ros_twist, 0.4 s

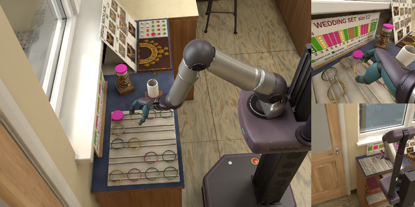R 591 -103 74, 51 25 -82, 52 -85 7, 55, tips 15 10 125, 23 78 125, 6 81 125, -10 41 62, -21 40 56. Base. Camera 451 798 1297, 3 -62 -78, -100 3 -6

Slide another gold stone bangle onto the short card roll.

twist: {linear: {x: -0.086, y: -0.158, z: 0.126}, angular: {x: 0.01, y: 0.00, z: -0.38}}
gripper: {position: 0.040}
thumb: {thumb_x: 0.000, thumb_y: 0.000, thumb_z: 0.000}
index: {index_x: 0.000, index_y: -0.002, index_z: 0.000}
middle: {middle_x: 0.000, middle_y: 0.000, middle_z: 0.000}
ring: {ring_x: 0.000, ring_y: 0.000, ring_z: 0.000}
little: {little_x: 0.000, little_y: 0.000, little_z: 0.000}
cmd_vel: {linear: {x: 0.000, y: 0.000}, angular: {z: 0.000}}
